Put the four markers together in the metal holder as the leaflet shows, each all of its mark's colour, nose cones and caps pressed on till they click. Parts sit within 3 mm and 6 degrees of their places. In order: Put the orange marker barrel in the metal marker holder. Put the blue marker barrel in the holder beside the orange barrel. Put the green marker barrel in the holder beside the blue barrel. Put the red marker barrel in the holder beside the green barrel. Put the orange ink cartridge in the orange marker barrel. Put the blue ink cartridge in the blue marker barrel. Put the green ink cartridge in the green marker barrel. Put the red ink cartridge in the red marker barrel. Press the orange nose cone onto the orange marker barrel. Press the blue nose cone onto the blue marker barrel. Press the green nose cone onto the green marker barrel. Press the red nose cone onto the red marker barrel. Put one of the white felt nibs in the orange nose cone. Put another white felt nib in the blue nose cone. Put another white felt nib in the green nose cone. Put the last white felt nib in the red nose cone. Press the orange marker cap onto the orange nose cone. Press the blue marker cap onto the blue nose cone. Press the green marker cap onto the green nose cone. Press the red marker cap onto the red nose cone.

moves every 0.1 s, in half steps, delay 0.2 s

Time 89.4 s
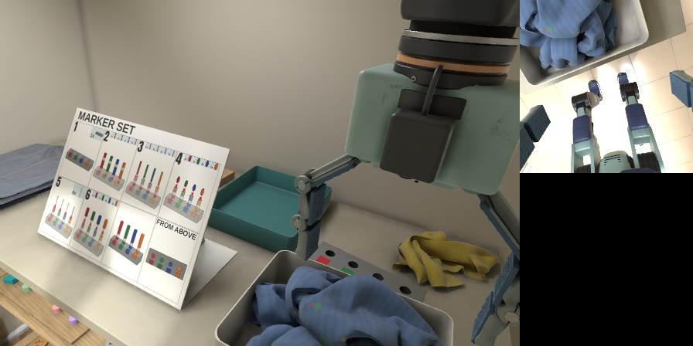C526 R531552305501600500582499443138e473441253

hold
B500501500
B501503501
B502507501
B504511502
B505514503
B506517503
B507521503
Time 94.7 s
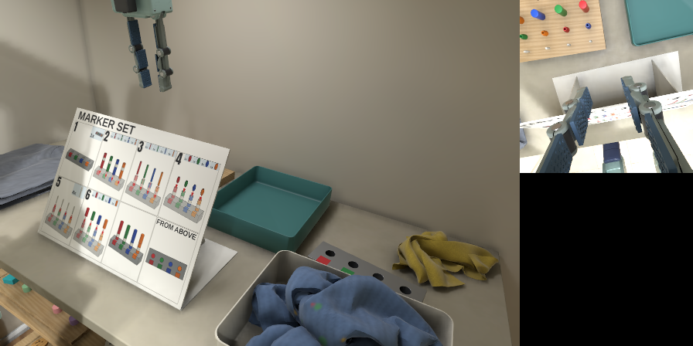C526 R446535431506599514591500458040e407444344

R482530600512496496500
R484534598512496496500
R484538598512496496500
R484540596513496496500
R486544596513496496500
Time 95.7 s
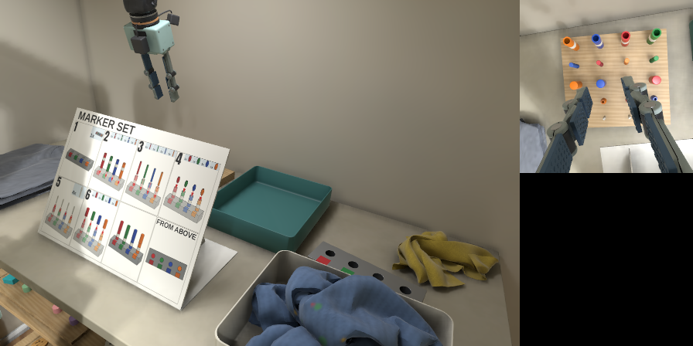C526 R437557484512594532594501465040e409465379

R490562585512496496500
R489568581513496496500
R489568577513496494500
R489564567513496494500
R493554554512496496500
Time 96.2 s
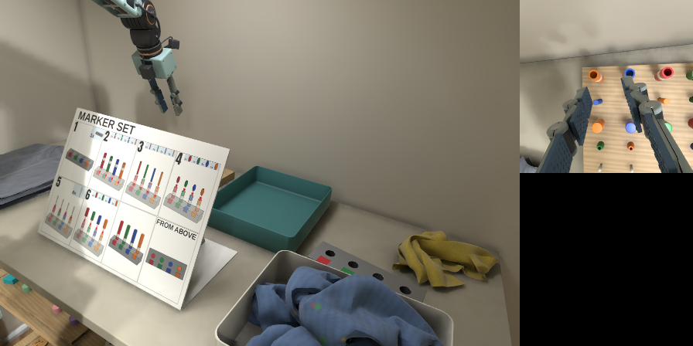C526 R434572505513590541595501468040e409481392

R498540537510496496500
R498526523
R498512511
R501504504502500500500
hold
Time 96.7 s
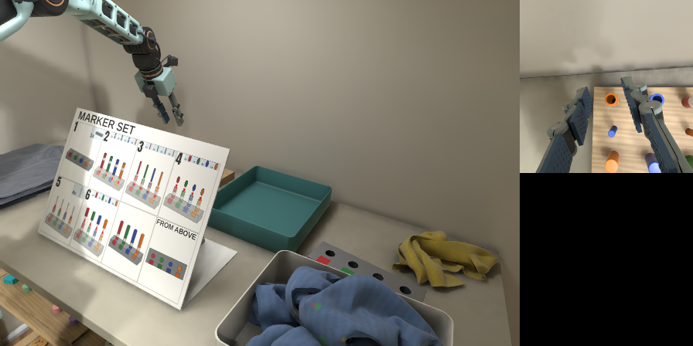C526 R431584516515587547596500470040e407496400

hold
hold
hold
R499522496496500501500
R499546494492498501500
R499564496492498503500
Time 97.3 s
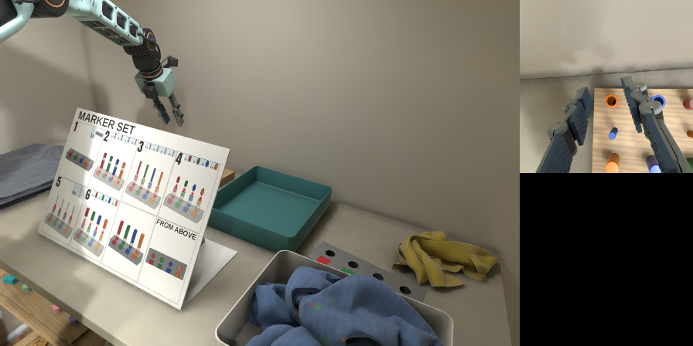C526 R432585516515587547596500470040e408497401

R500564498492500503500
R500548498
R498530500
R500512500
hold
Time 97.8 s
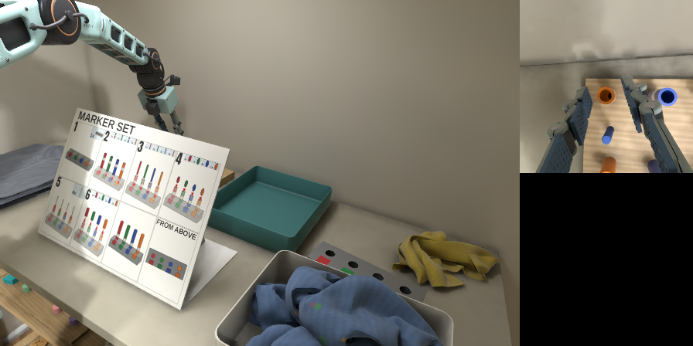C526 R431599515513590542596500471040e409507404

hold
hold
R500500500500500500473
hold
hold
hold
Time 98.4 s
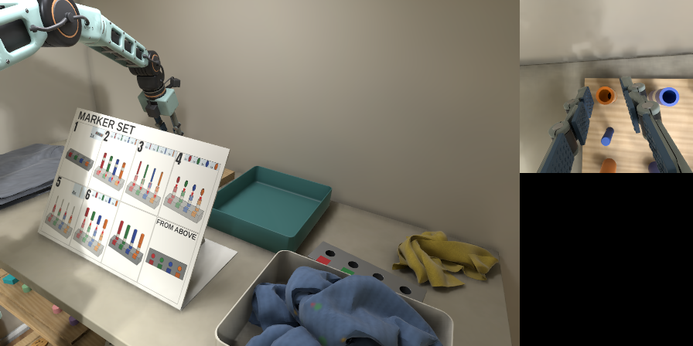C526 R431600515513590542596500471027e409507404

hold
hold
R500492500
R500478500
R500454500
R500432500
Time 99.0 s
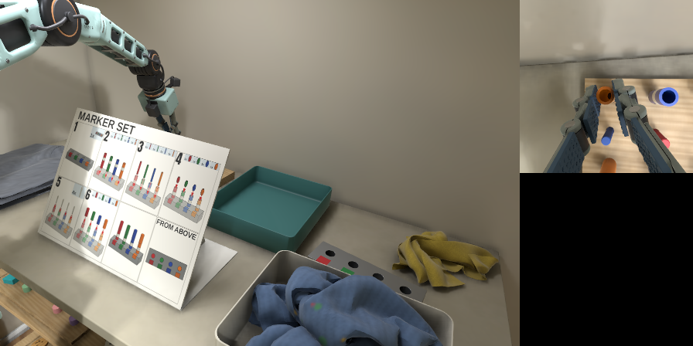C526 R431598515513590542596500471018e409506403

R507418491
R521414478500502500500
R542428460500504500500
R563452443498506500500
R574474431498506500500
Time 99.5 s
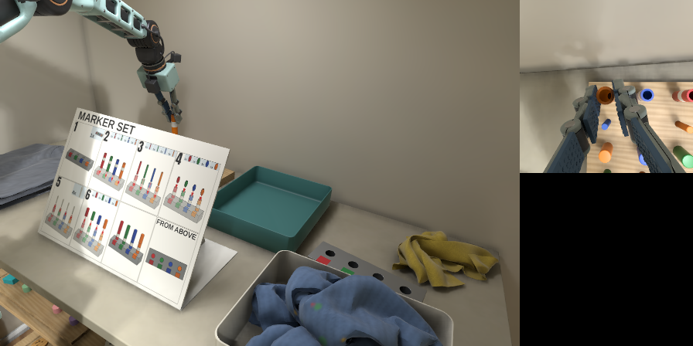C526 R436577511514589543595500470018e410491397

R577482428498506500500
R579486426498506500500
R583490425498506500500
R581494426500504500500
R577494426500504500500
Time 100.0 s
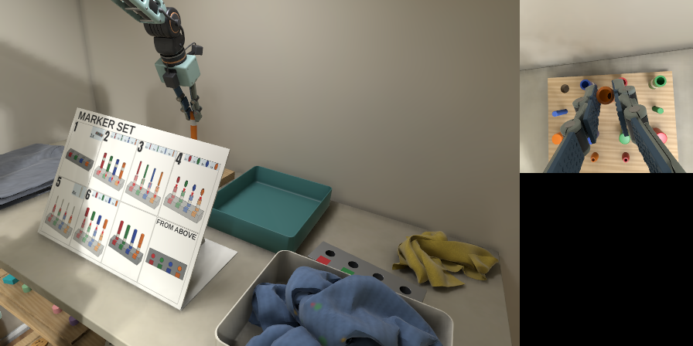C526 R458572491516590541593500464018e420474385

R579496426498506500500
R581498426498506500500
R581498426498506500500
R579498426500506500500
R579500426500506500500
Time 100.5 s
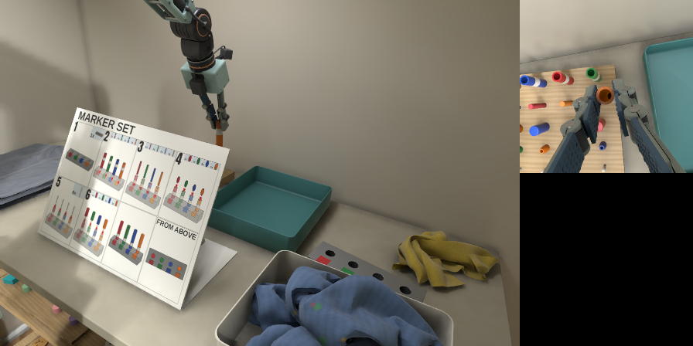C526 R479571470518590540592500460018e430466373

R579502426
R581502426498504500500
R579504426500506500500
R578504424500506500500
R577504424500506500500
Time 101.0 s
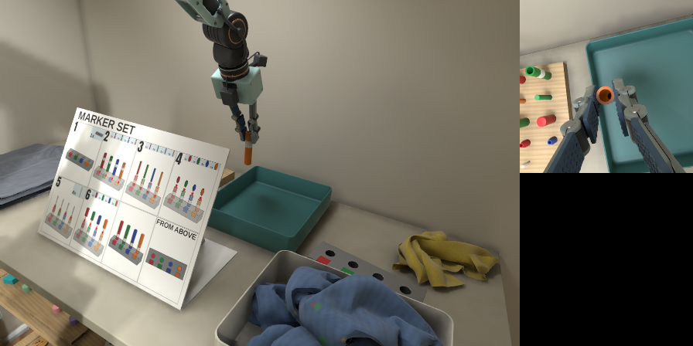C526 R499571452519590539590500456018e438464364

R578504424500506500500
R577506424500506500500
R578506422
R577508424500504500500
R576508422500506500500
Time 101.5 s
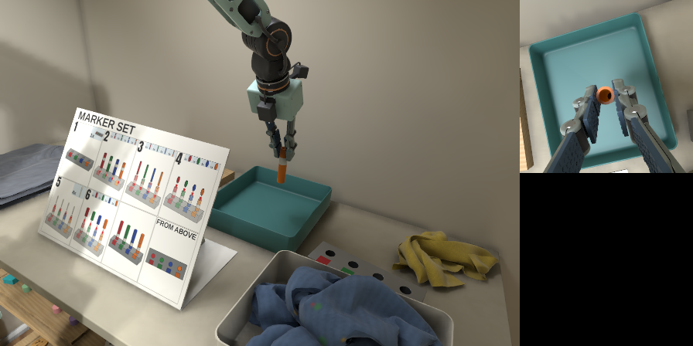C526 R522573428522590539587500451018e451464351

R574510421500506500500
R574508419500506500500
R572510421500506500500
R572512419500506498500
R571514417500506498500
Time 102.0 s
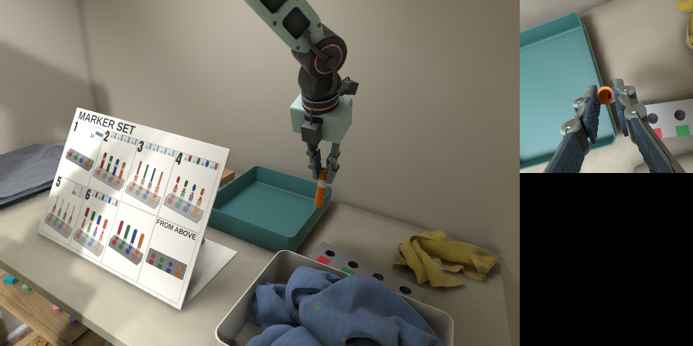C526 R541575409523590538585501447018e459467342

R571514417500506500500
R569514417500506500500
R569518417500506498500
R568520420500506498500
R562522425500506498500
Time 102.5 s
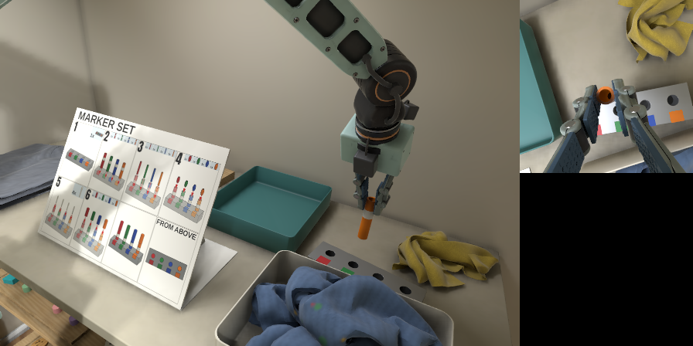C526 R562579384525590536582500442018e471477330

R555526432500506500500
R542526450
R526524471
R512516486
R503508495
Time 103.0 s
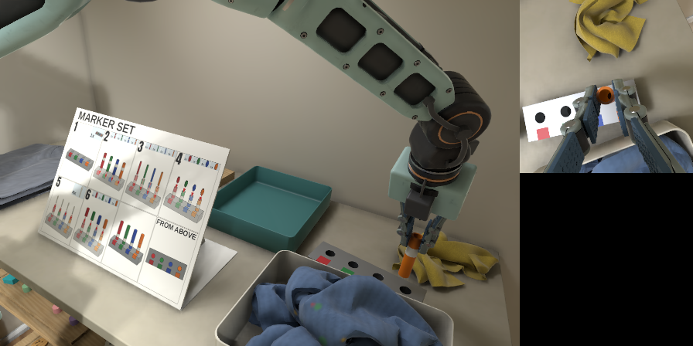C526 R575586368526590535579500439018e478487323

hold
hold
hold
R497506496500500498500
R495514495498500498500
R495516497
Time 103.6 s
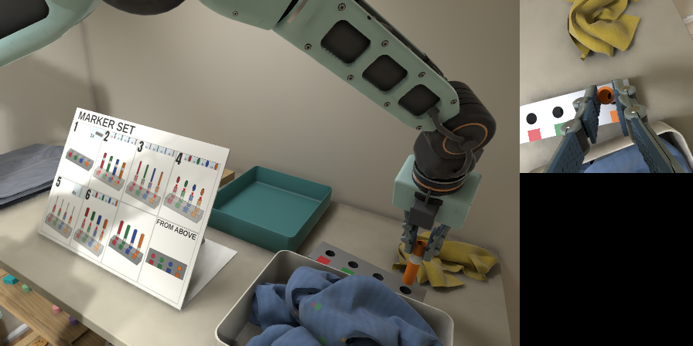C526 R575588367527590535579499439018e478488323

R500514498
R500516500
R502522500
R500530500
R500536500
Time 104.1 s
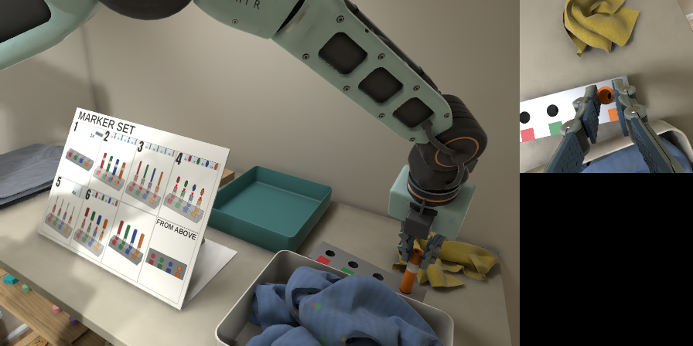C526 R575592367527590534579499439018e479490323

R500532500
R502524500
R500514500
hold
hold
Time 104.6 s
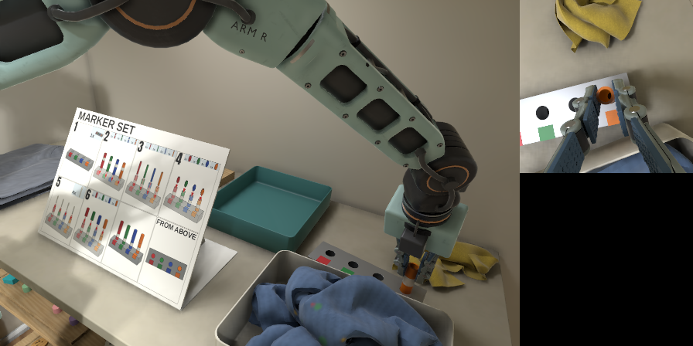C526 R575600367527590534579499439018e481494323

R500500500500500500521
hold
hold
hold
hold
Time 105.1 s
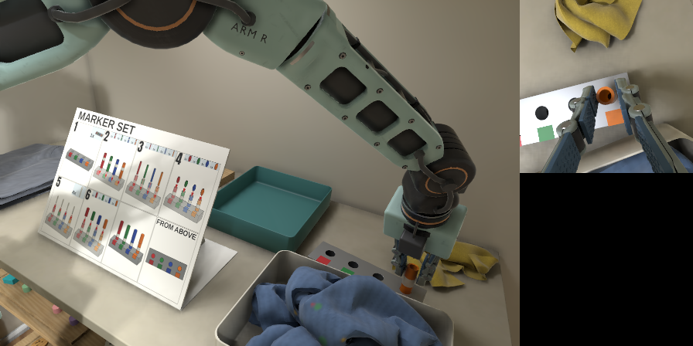C526 R575600367527590534579499439037e481493323

hold
R500494500
R500482500
R500464500
R498442500
R483436519
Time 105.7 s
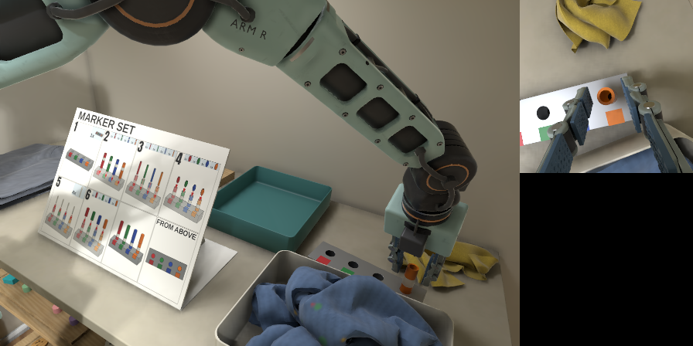C526 R575597367528590534579499439040e480491323

R460448549500496500500
R440468575500494500500
R433480582500494500500
R433488582500494500500
R431492585500494502500
